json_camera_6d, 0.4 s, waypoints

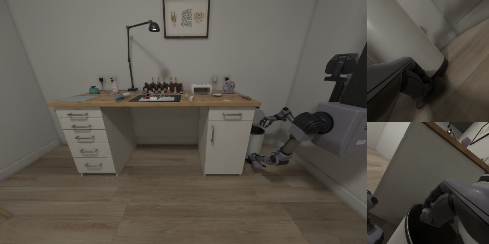R 839 43 1392, -50 83 26, -87 -48 -15, 23, tips 15 27 125, 21 54 125, 5 77 126, -11 55 121, -25 30 77. L 766 437 1481, 10 61 78, -28 77 -57, 0, tips 14 -49 121, 21 -53 126, 5 -51 124, -11 -51 122, -29 -52 109. Base. Camera 982, 0 -93 -37
{"right": {"position": [0.839, 0.043, 1.392], "rotation": [0.001, 0.295, -0.956, -0.868, -0.475, -0.147], "gripper": 0.023, "thumb": [0.015, 0.027, 0.125], "index": [0.021, 0.054, 0.125], "middle": [0.005, 0.077, 0.126], "ring": [-0.011, 0.055, 0.121], "little": [-0.025, 0.030, 0.077]}, "left": {"position": [0.766, 0.437, 1.481], "rotation": [0.953, 0.163, -0.255, -0.284, 0.772, -0.569], "gripper": 0.000, "thumb": [0.014, -0.049, 0.121], "index": [0.021, -0.053, 0.126], "middle": [0.005, -0.051, 0.124], "ring": [-0.011, -0.051, 0.122], "little": [-0.029, -0.052, 0.109]}, "base": [0.000, 0.000, 0.000]}

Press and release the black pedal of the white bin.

{"right": {"position": [0.799, 0.082, 1.447], "rotation": [-0.008, 0.301, -0.954, -0.870, -0.473, -0.142], "gripper": 0.020, "thumb": [0.015, 0.029, 0.125], "index": [0.021, 0.054, 0.126], "middle": [0.005, 0.074, 0.125], "ring": [-0.012, 0.055, 0.122], "little": [-0.025, 0.030, 0.077]}, "left": {"position": [0.766, 0.443, 1.479], "rotation": [0.953, 0.160, -0.258, -0.285, 0.765, -0.577], "gripper": 0.000, "thumb": [0.020, -0.075, 0.106], "index": [0.019, -0.030, 0.114], "middle": [0.005, -0.040, 0.120], "ring": [-0.012, -0.051, 0.122], "little": [-0.029, -0.052, 0.109]}, "base": [0.000, 0.000, 0.000]}
